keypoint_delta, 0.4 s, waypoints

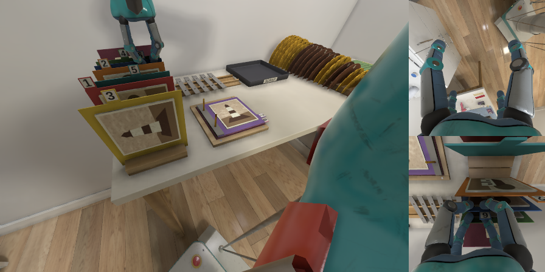R -141 111 373, -1 100 2, -92 -2 38, 21, tips 0 -17 123, 16 0 123, 0 17 123, -18 0 123. L -519 -100 -222, 0 100 -1, 71 1 71, 126, tips 0 73 123, 73 0 123, 0 -73 123, -73 0 123. Base. Head -45 46. Camera 247, 0 72 70, 100 0 0

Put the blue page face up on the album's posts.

R500502500487501505512501494t500506500i492500500m500492500r507500500 L500500500 B500500500 E501500
